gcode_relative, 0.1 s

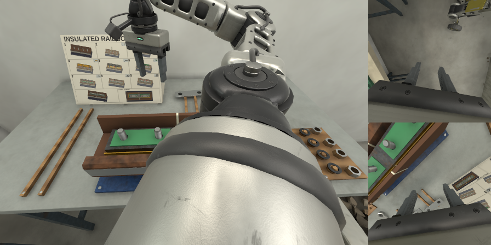R 299 -427 231, 0 1 -100, 100 -10 0, 66. L 301 440 231, -1 0 -100, -100 0 1, 44. Base. Head -70 47. Camera 67 -75 452, 23 -64 -73, -94 -34 0

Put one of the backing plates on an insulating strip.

T1 G91 G1 X0.4 Y-3.2 Z0.5 A0.1 B0.1 C1.4 S65.7
